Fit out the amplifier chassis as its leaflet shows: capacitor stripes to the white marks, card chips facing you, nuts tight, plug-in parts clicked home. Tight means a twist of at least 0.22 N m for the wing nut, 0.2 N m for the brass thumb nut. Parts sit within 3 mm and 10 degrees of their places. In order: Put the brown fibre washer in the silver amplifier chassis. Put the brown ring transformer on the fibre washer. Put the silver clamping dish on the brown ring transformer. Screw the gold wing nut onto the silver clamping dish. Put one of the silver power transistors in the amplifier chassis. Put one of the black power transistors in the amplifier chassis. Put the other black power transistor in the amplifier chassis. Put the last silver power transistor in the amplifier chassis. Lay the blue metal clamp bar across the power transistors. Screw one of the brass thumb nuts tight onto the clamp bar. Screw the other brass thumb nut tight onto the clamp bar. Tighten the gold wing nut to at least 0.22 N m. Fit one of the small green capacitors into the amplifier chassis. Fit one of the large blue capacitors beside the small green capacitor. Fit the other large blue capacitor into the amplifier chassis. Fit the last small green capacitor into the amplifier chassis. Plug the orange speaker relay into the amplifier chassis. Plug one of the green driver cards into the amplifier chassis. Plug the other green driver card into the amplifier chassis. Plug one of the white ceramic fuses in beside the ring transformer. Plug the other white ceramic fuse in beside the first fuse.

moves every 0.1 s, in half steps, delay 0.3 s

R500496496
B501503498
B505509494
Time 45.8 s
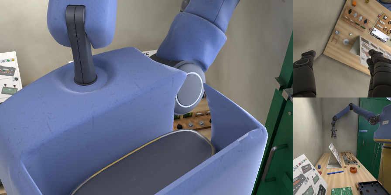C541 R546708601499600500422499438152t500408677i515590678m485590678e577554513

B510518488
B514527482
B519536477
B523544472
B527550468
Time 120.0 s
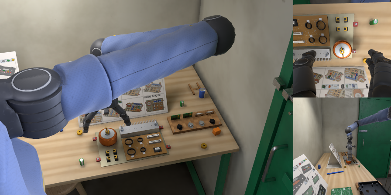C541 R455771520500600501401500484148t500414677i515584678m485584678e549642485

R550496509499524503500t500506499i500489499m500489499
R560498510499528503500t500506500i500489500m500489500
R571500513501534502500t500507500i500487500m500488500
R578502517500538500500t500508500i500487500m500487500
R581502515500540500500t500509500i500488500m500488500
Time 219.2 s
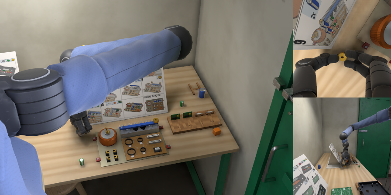C541 R423787530499600500567501426013t500481658i515516660m485516660e524662509

R584466495499418498500i500495497m500495497e566462441
R584474495499418498500t500506497i500494497m500494497
R585478497499420498500
R584482495500420500500
R584486495500420500500
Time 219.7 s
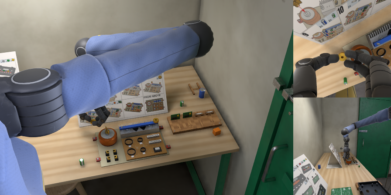C541 R445775529499600501599501488013t500481658i515516660m485516660e541651495

R577494494499426498500
R566506496499436498500
R548518496500454500500
R526528497502476499500
R505526497502492499500e498502501
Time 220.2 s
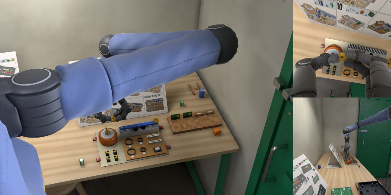C541 R464773529499600500587501549013t500481658i515516660m485516660e553647479

hold
hold
hold
hold
R499502498500500500500
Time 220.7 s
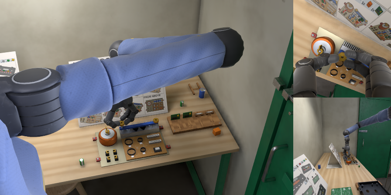C541 R469778529500600500578500562013t500481658i515516660m485516660e554648477

R499508498
R499510498
R499506498
R499504498
R499504498
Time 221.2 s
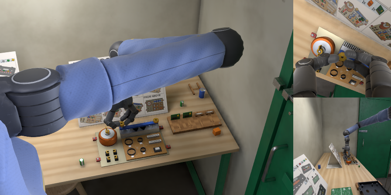C541 R469780528499600500578500562013t500481658i515516660m485516660e554648478

hold
R499500498t500505498i500495498m500495498
Ri500496498
hold
R499498498500506500500i500495498
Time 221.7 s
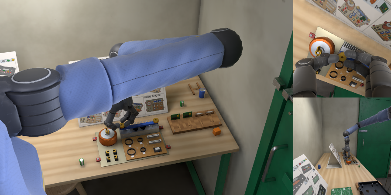C541 R469782529499600500578500562013t500481658i515516660m485516661e554649478

R499496498500540500500i500495497
R499496498500576500500t500506497i500494497m500494497
R499496498500596500500
R499496498500600500500
R499496498500600500500e500498500
R499496498500600500500
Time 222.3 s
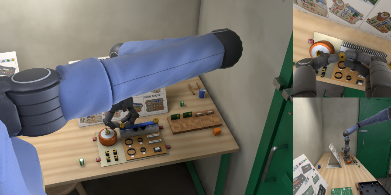C541 R469781529499600500595501530012t500481659i515515660m485515661e554649477

R499496498499602498500
R501496497499602498500
R501496497500600500500
R501496497500600500500
R501496497500600500500e498496501
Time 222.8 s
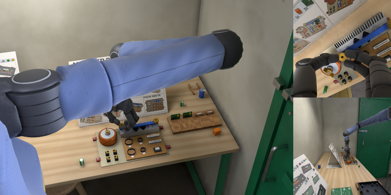C541 R469782529499600500582500443012t500481659i515515660m485515661e554650477

R501496497499600498500
R500496496499600498500
R500496496500600500500
R500496496500600500500
R500496496500600500500
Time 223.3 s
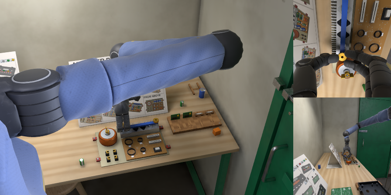C541 R469782529499600500506500400012t500480659i515515660m485515661e554650477

R500496496500600500500
R500496496498600501500e501500497
R500496496498600501500
R500496496500600500500
R500496496500602500500
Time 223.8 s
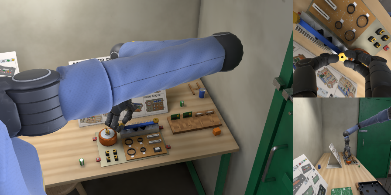C541 R470782529499600500425500434012t500480659i515515660m485515661e554651476

R498496496500602500500e498500501
R498496496498600501500
R498496496500600500500
R498496496500600500500
R498496496500600500500
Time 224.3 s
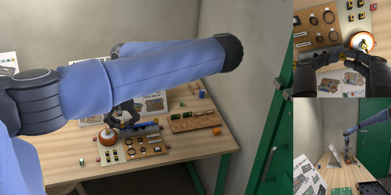C541 R470782529499600500404499528012t500481659i515515660m485516661e554651476

R498496496500600500500e498500501
R498496496500600500500
R496496497500600500500
R498496496500600500500
R499496498500600500500
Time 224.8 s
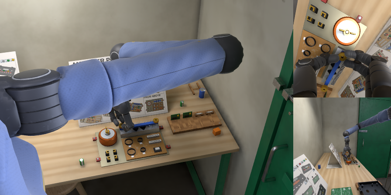C541 R470782529499600500455500589012t500481659i515515660m485516661e554652476

R499496498500578500500
R499496498500540500500
hold
Rt500505498i500495497
hold
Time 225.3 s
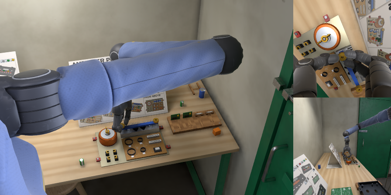C541 R469782528499600500533500595012t500481659i515515660m485516661e554653476

Rt500503499i500497498m500497498
R499496498500498500500t500500499i500499500m500501500
R499496498500486500500t500498500i500502500m500502500
R499496498500466500500t500497500i500503500m500503500e501490502
R498496496500442500500t500496500i500505500m500505500
R498496496500420500500t500498500i500505500m500505500
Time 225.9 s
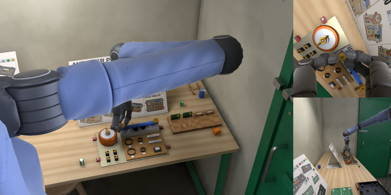C541 R469782529499600500530501595013t500480659i515515660m485516661e554653476

R500498496500406500500i500503500
R499496498501402502500m500501499
R499496498501402502500
R499496498502402499500t500501500
R499498498502400499500e499494503
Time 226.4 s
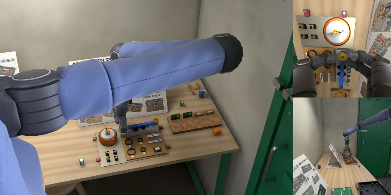C541 R470782528499600499461500592022t500477659i515521660m485521661e554652476

R497498499500400500500
R497496499500402500500
R498496496500402500500
R498496496500402500500
R499498498500402500500
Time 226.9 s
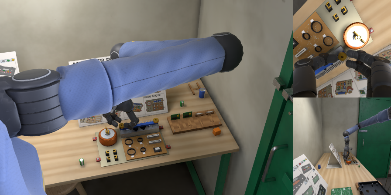C541 R470782529499600499404499527021t500478659i515521660m485521660e554651476

R499498498502402499500e502496499
R499496498503402501500
R497496499501402502500
R498498496500400500500e499494503
R498498496500400500500
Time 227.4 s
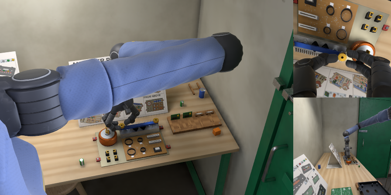C541 R470781529499600500419499442021t500478659i515521660m485521660e554651476

R497496499502402499500
R499496498502402499500
R499496498500402500500
R499496498500402500500
R498496496500402500500e502496499
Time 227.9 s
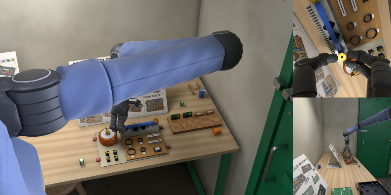C541 R469782529499600500495500400021t500478659i515521660m485521660e554650477

R498496496500402500500
R499496498501402502500
R499498498501402502500
R498498496502400499500e499494503
R498496496502400499500
